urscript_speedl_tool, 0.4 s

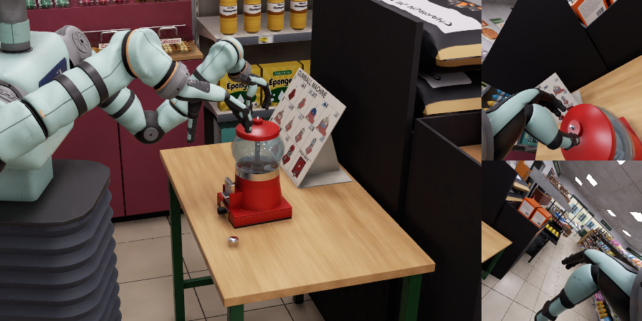R -39 471 1137, 20 97 11, 97 -21 9, 81, tips 13 -10 103, 18 89 104, 3 90 105. L 48 703 1867, 3 100 1, -76 3 -65, 43, tips 12 -11 105, 18 -66 105, 3 -68 105. Base. Camera 1037, 0 42 91, 100 0 0

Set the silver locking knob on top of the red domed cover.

speedl(in_tool([0.001, -0.001, -0.001, 0.00, 0.00, 0.00]), a=5) # right
rq_move(0) # right
set_thumb([0.000, 0.000, 0.000]) # right
set_index([0.000, 0.000, 0.000]) # right
set_middle([0.000, 0.000, 0.000]) # right
speedl(in_tool([0.010, 0.080, -0.040, 0.17, 0.37, 0.95]), a=5) # left
rq_move(117) # left
set_thumb([0.000, 0.000, 0.000]) # left
set_index([0.000, 0.000, 0.000]) # left
set_middle([0.000, 0.000, 0.000]) # left
set_base([0.000, 0.000, 0.000])
